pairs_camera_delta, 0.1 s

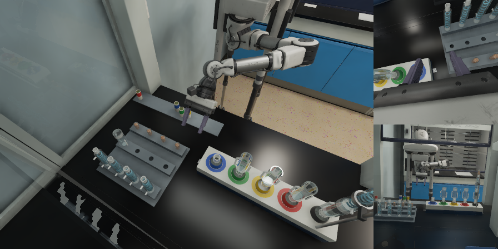R 21 7 724, -33 91 25, -86 -39 32, 62. Base. Camera 862, -4 -57 -82

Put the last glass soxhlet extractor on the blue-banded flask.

position x=-51 y=-7 z=+20 rotation rx=-0.1 ry=-0.1 rz=+0.1 | base forward=+0 left=+0 turn_left=+0.0
